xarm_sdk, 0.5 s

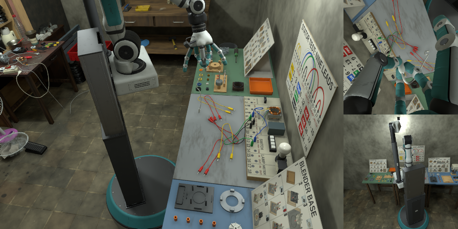R 377 -146 420, 6 -28 -96, 35 90 -25, 7, tips 0 -10 144, 89 -29 145, 8 9 144, -9 10 144, -89 -29 145. Base. Camera -13 -1097 1017, 17 74 -66, 96 -28 -7
arm.set_servo_cartesian([377.1, -145.8, 419.6, -165.5, 8.8, 161.2])
arm.set_gripper_position(40)
arm.move_thumb(0.0, -9.6, 143.5)
arm.move_index(89.2, -29.0, 145.1)
arm.move_middle(8.4, 9.2, 143.7)
arm.move_ring(-8.8, 9.8, 143.8)
arm.move_little(-88.9, -28.8, 144.6)
base.move(0.0, 0.0, 0.0)

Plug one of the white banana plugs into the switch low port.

arm.set_servo_cartesian([423.8, -207.1, 340.0, -177.9, 9.7, 141.9])
arm.set_gripper_position(0)
arm.move_thumb(0.0, 1.7, 136.3)
arm.move_index(89.1, -28.9, 145.6)
arm.move_middle(-13.4, -3.7, 125.9)
arm.move_ring(12.1, -2.2, 127.9)
arm.move_little(-88.9, -28.9, 144.5)
base.move(0.1, 0.0, 0.0)
